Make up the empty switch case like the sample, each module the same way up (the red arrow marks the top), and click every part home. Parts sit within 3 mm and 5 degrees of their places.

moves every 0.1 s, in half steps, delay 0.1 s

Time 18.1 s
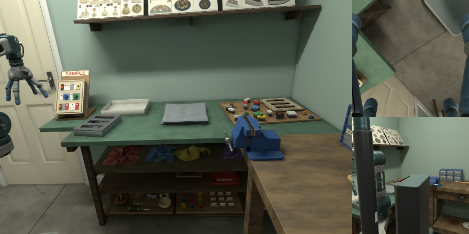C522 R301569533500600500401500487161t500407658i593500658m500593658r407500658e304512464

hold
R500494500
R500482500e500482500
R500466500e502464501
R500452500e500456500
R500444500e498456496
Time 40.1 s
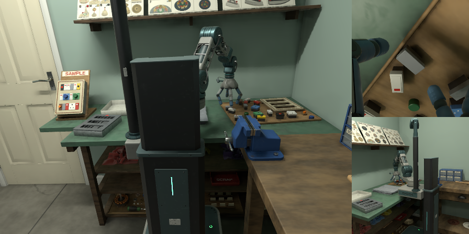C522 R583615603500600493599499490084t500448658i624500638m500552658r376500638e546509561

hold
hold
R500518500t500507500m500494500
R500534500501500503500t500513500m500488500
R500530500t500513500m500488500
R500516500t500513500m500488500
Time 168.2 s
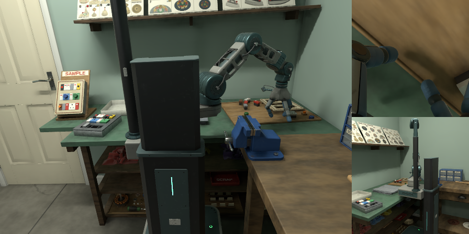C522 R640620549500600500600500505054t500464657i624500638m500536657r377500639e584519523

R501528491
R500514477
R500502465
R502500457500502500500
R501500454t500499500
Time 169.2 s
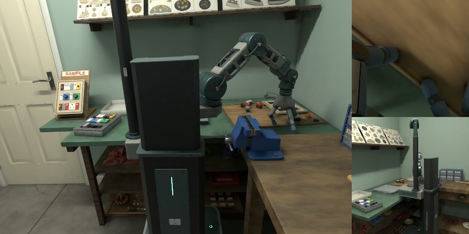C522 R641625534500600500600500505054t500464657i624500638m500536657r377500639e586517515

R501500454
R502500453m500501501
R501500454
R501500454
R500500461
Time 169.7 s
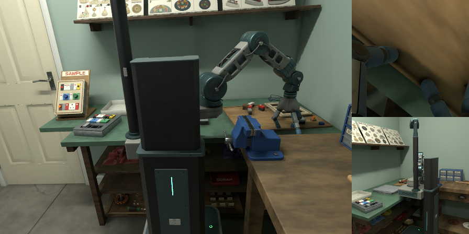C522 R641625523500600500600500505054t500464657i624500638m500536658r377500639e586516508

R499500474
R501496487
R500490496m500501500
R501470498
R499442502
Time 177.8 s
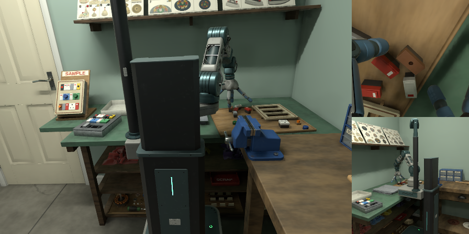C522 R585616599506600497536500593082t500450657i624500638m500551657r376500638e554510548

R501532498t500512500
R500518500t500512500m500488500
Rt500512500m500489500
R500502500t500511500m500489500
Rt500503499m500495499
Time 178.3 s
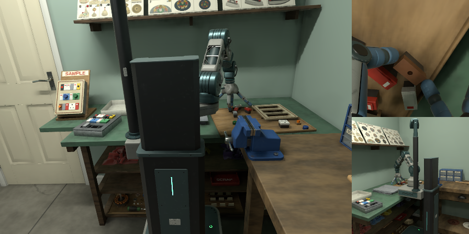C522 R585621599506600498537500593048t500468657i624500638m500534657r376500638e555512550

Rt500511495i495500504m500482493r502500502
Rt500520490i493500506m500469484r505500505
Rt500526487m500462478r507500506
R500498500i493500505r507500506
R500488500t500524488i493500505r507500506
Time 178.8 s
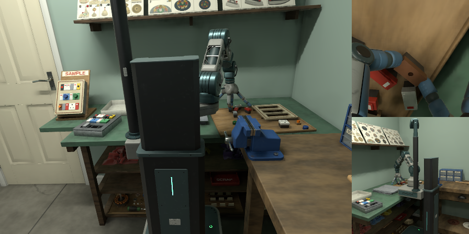C522 R585621599506600498537500593038t500473656i617500644m500530656r383500644e555512550

R500474500t500523488i493500505r507500505
R500458500i493500505
R496446500i493500505r504500503
R470432499i493500504m500462478r506500504
R441430498500498500500i493500504
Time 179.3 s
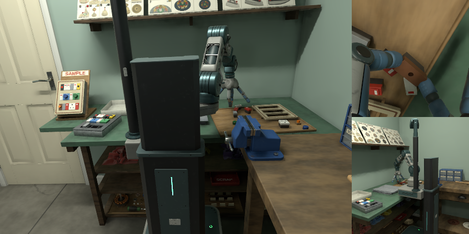C522 R584611599506600498537500593038t500473655i607500651m500530656r390500649e553508546

R407454497i494500503r502500501
R383484494500498500500i494500503r501500500
R373498495i495500502r501500501
R372498492497498501500r504500502e453486486
R372500490497496501500e457490486
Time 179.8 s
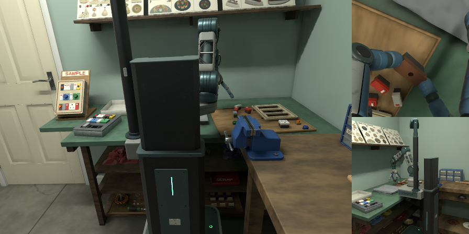C522 R552603597507600498535499594038t500473655i598500655m500530656r395500653e537499538

R373500488t500523489r501500500
R372500485499498502500m500462477r502500501
R374500482499498502500r503500501
R374500477499496502500
R375500476r503500501
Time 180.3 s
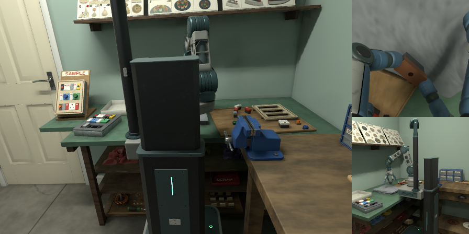C522 R521603593507600498533499594038t500473655i597500656m500530656r399500654e527496536

R375500476499498502500r503500501
R376500474499498502500
R376500471
R376500471499496502500
R376500474
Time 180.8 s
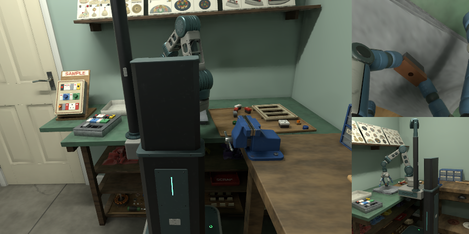C522 R487603586507600498532500595038t500473655i597500656m500530656r403500656e515495538

R375500476
R375500476500498500500
R375500476502496501500
R375500476e429520519
R375500476499498502500
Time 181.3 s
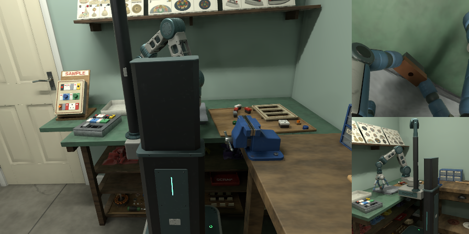C522 R449603578507600499529499596038t500473655i597500656m500530656r403500656e494498544

R376500474499496502500
R375500473
R377500469
R378498468501498503500
R380500464
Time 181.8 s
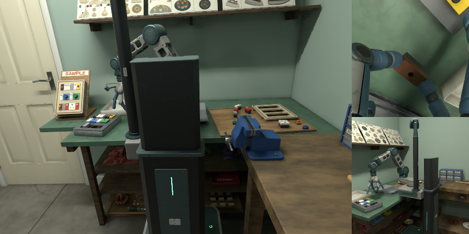C522 R415603570507600498527500596038t500473655i597500656m500530656r403500656e470504547

R380500460500496500500
R380500455
R382500452501498503500
R383500450501498503500
R386500449502496501500
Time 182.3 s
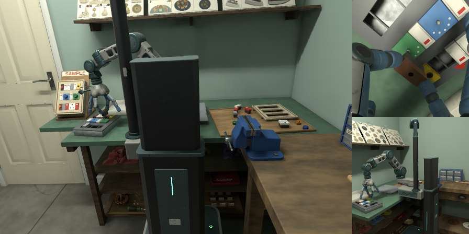C522 R386603559507600498525500597038t500473655i597500656m500530656r403500656e449510545

R389502449
R397504451501498503500
R425518465
R457532482e461536491
R482526494
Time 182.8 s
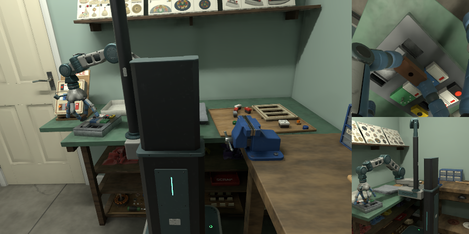C522 R360606547507600499523500597038t500473655i597500655m500530656r403500656e424523538

R498512499
hold
R502500501
hold
R500500500
hold
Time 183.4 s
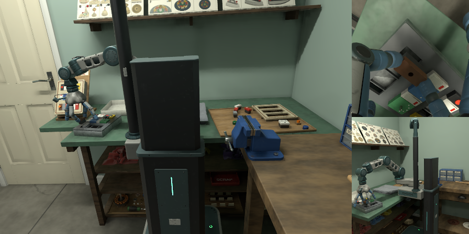C522 R359608547507600499523500597038t500473655i597500655m500530656r403500656e424524538

R500508500
R503516499t500522490m500461476
R503520499
R502518501
R500516500
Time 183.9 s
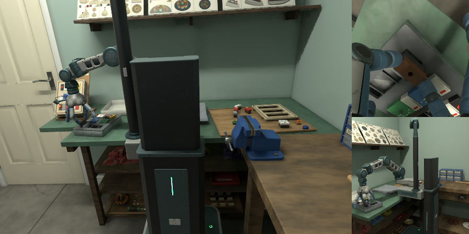C522 R360612547507600499523500597038t500472656i597500655m500529656r403500656e423525538

R500516500
R501520498
R502522501
R500514500
hold
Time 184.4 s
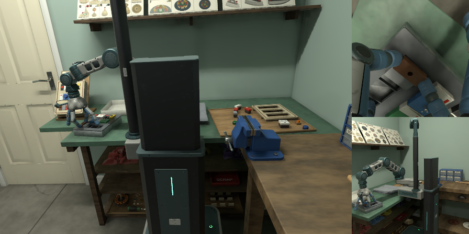C522 R360617546507600499523500597038t500472656i597500655m500529656r403500656e423526539

hold
Rt500512495m500480490
Rt500501500m500501500
Rt500498500m500502500
Rt500496500m500503500
hold
Rt500497500i502500499m500502500r498500499
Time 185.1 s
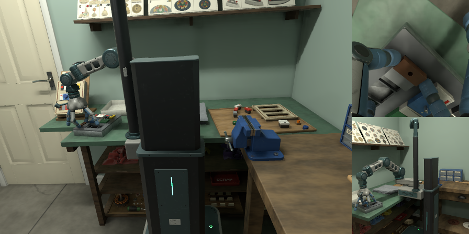C522 R359617546506600499523500597044t500469656i597500655m500532656r403500656e423527539

hold
Rt500497500m500502500
R501492498t500498501
R499474497t500498501
R494468483t500499501i510500495m500501501r490500495
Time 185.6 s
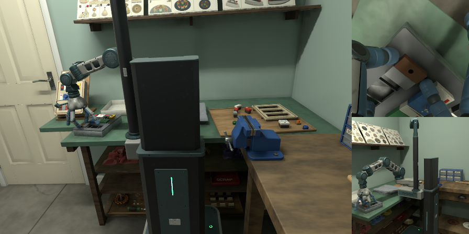C522 R360614546506600499523500597049t500466657i599500655m500534656r401500655e423526538

R489482459t500499501i517500490m500502501r483500490
R490500457r483500489
R495512476t500499500i513500491r485500489
R499516497t500499500i510500492
R501520503i508500494m500501501r494500495
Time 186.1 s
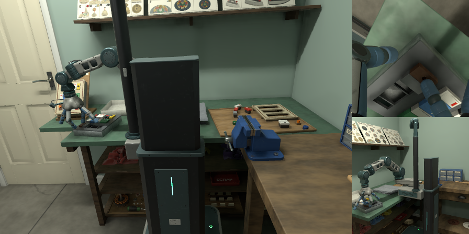C522 R358613539506600499523500597052t500464657i617500644m500535657r381500642e422525535

R500520500m500502501r497500497
Rr498500498
Rm500504503
Rm500505503
Rm500506504
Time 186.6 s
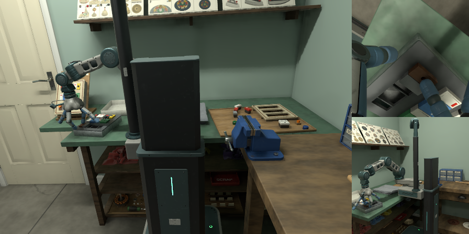C522 R358614540506600500524498597051t500464657i623500639m500533655r377500639e421525534

R500506500t500487500m500521503
R500488500t500484500i501500499m500528503
R517472510496502500500m500530502
R548460526497506501500m500513500r499500499
R579466539497508501500m500498499
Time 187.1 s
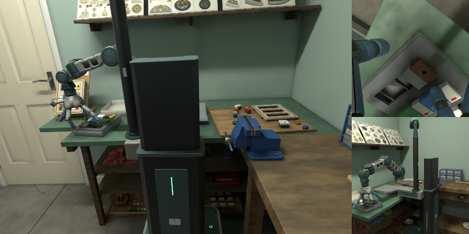C522 R362609541506600499525499597094t500448657i624500638m500561658r377500638e426521536

R597484548499510502500m500492499
R608496554499512502500e593464531
R612498554500512500500m500496500
R613498552498510499500
R612500550498510499500
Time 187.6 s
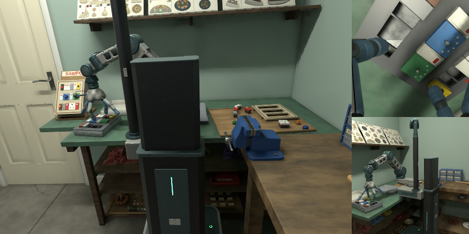C522 R388607554505600498534500594086t500448657i624500638m500553657r376500638e446512542

R613500548500512500500
R614500546500512500500
R615500542501510498500
R617500538501512498500
R619498535500512500500
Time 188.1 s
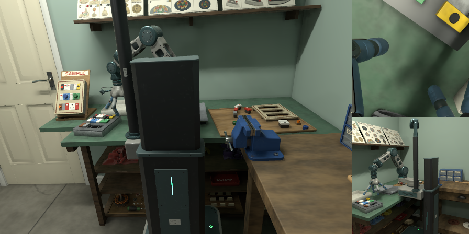C522 R419607567504600498543500590086t500448657i624500638m500552658r376500638e471504546

R620498533498512499500
R619500530498512499500
R617500529501512498500
R619500530501510498500
R619500530500510500500
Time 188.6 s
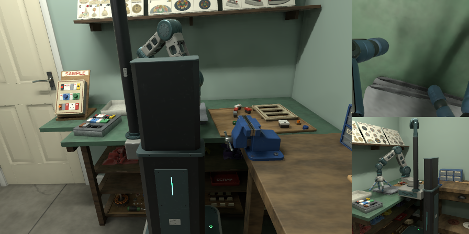C522 R451607575503600498553500585086t500448657i624500638m500552658r376500638e494498544

R618500532500512500500
R618500532501512498500
R617500534501512498500
R618500536500512500500
R618500536500512500500
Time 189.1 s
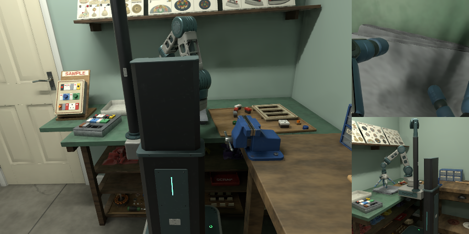C522 R487607586502600498563500578086t500448657i624500638m500552658r376500638e514496539

R619500535501512498500e550506494
R617500534501512498500
R618500532502512501500
R616500535502512501500
R618500532501512498500
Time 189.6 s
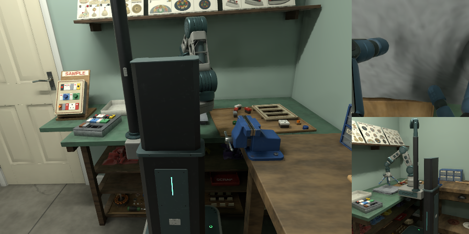C522 R516607594501600498570501571086t500448657i624500638m500552658r376500638e525497539

R620500529501512498500
R620500524503510499500
R621500520503510499500
R621500515500512500500
R622500513500512500500
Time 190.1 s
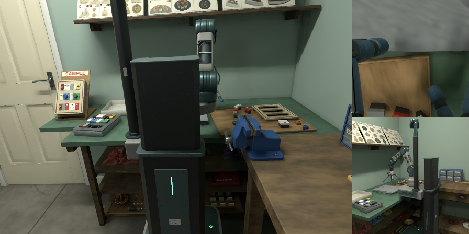C522 R549607601501600499577500564086t500448657i624500638m500552658r376500638e537500543

R623500512503512499500e556526507
R623500507503512499500
R623500504501512498500
R619502507501512498500
R613506508501510498500
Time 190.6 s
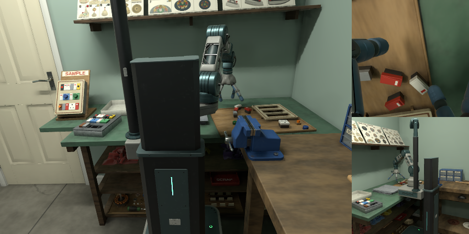C522 R582607604500600499583501555086t500448657i624500638m500552658r376500638e552508547

R590520504501508498500
R550540502501506498500
R518540501
R502522504
R499508502
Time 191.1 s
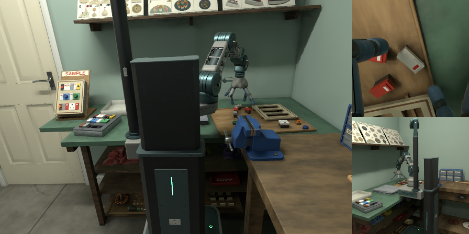C522 R599614604500600499586500550086t500448657i624500638m500552658r376500638e563517552

hold
hold
hold
R497518501502502501500t500512500m500488500
R497534501
R500532500t500512500m500488500
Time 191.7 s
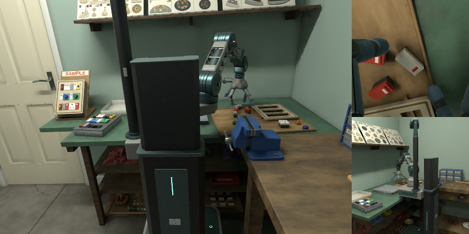C522 R598616605500600500587500550081t500451658i624500638m500550658r376500638e563517552

R500518500t500512500m500487500
R500508500t500512500m500487500
Rt500503499m500495499
Rt500511496i498500502m500482493r502500502
Rt500505498i499500500m500491497r500500501
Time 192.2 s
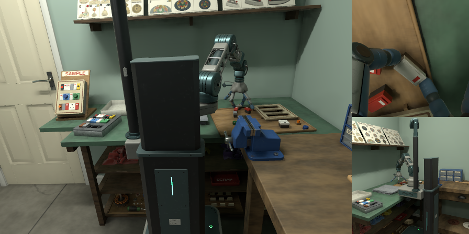C522 R598621605500600500587500550044t500469657i624500638m500532658r376500638e564519553

Rt500515495i497500503m500478491r502500502
Rt500524489i494500505m500466481r506500505
R500498500t500527487i493500506m500461477r507500506
R498488499i493500505r507500505
R498474499t500525487i493500505r507500505
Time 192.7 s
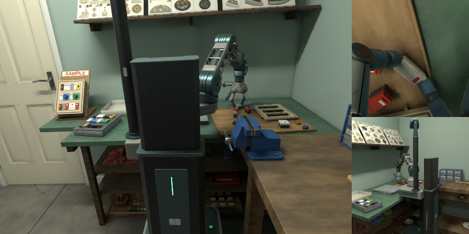C522 R598621605500600500587500550038t500472656i618500644m500529657r382500643e563518553

R500460500i493500505r507500505
R496448500i493500505r507500505e491482481
R474432497500498500500i493500505m500461476r507500505
R449428491500494500500i493500504r507500504
R414452489500490500500i495500503r507500504
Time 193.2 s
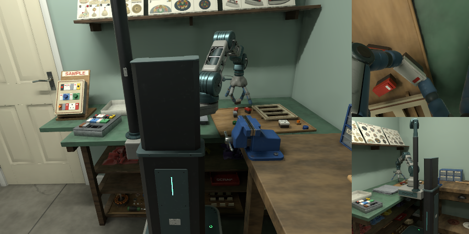C522 R596609604500600501587500550038t500472656i608500650m500529657r391500650e560513549

R388482485500486500500i496500502r507500504
R379496485499486502500i496500502r507500504
R377498484497486501500
R377500484497486501500i497500502
R377500484499486502500i497500501
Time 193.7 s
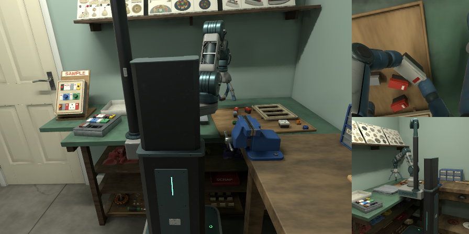C522 R564602600501600501579499561038t500472656i601500654m500529657r402500656e542500540

R377500484499486502500e458484477
R377500484499486502500
R378500482499486502500i498500501
R377500484499486502500
R377500484499488502500
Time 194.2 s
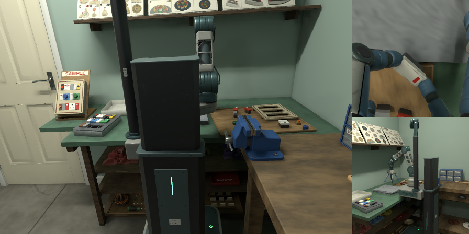C522 R534603596501600501572499570038t500472656i598500655m500529657r402500656e533497535

R377500484499486502500
R379500485500486500500
R379500485500486500500
R377500484499486502500
R377500484499486502500
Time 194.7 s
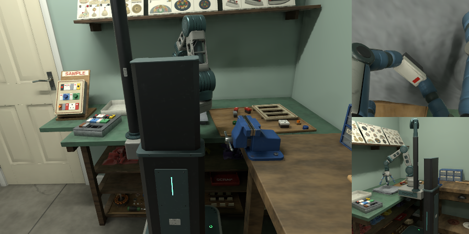C522 R498603591501600501561499579038t500472656i597500656m500529657r402500656e519495537

R377500484499486502500
R377500484499486502500
R380500483500486500500
R377500484500486500500e440514523
R377500484499486502500
